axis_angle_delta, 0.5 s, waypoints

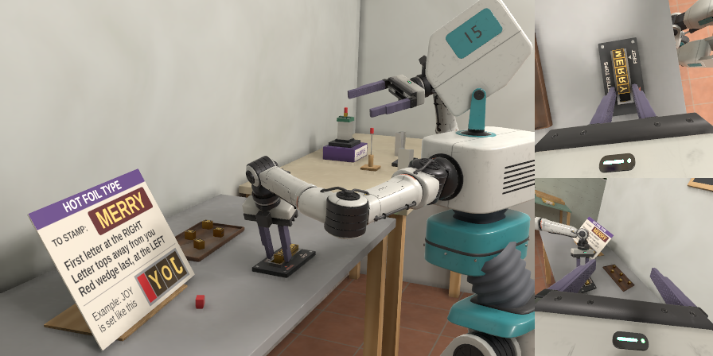R 396 73 399, 39 90 -22, 91 -33 26, 128. L 347 435 38, 13 -35 -93, -92 -38 1, 39. Base. Camera -892 1556 644, 73 -64 -23, -66 -76 1

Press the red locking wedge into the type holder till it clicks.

right position: 0.0 0.0 0.0
left position: -1.1 4.9 3.7; rotation: 0.82 -0.22 -0.52 17.0
base: 0.0 0.0 0.0
